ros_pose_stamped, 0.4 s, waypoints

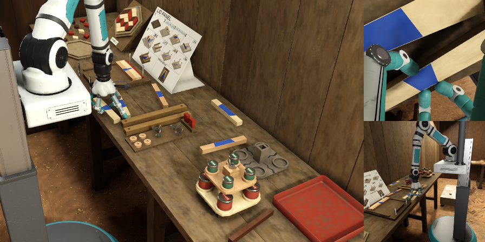R 331 268 814, 0 0 -100, -99 -12 0, 31, tips 0 -25 134, 113 -37 129, 13 19 134, -13 19 134, -109 -36 132. Base. Camera -165 -1246 1827, 42 72 -56, 88 -47 5
pose: {position: {x: 0.3313, y: 0.2675, z: 0.8141}, orientation: {x: -0.748, y: 0.664, z: -0.001, w: 0.002}}
gripper: {position: 0.0311}
thumb: {thumb_x: 0.0000, thumb_y: -0.0251, thumb_z: 0.1340}
index: {index_x: 0.1127, index_y: -0.0368, index_z: 0.1293}
middle: {middle_x: 0.0132, middle_y: 0.0187, middle_z: 0.1337}
ring: {ring_x: -0.0128, ring_y: 0.0186, ring_z: 0.1339}
little: {little_x: -0.1094, little_y: -0.0356, little_z: 0.1324}
base: {forward: 0.0000, left: 0.0000, turn_left: 0.000}

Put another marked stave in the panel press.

pose: {position: {x: 0.3320, y: 0.2698, z: 0.8243}, orientation: {x: -0.748, y: 0.664, z: -0.001, w: 0.001}}
gripper: {position: 0.0153}
thumb: {thumb_x: 0.0000, thumb_y: -0.0191, thumb_z: 0.1290}
index: {index_x: 0.1053, index_y: -0.0346, index_z: 0.1356}
middle: {middle_x: 0.0100, middle_y: 0.0126, middle_z: 0.1290}
ring: {ring_x: -0.0096, ring_y: 0.0125, ring_z: 0.1282}
little: {little_x: -0.1027, little_y: -0.0335, little_z: 0.1380}
base: {forward: 0.0000, left: 0.0001, turn_left: 0.000}
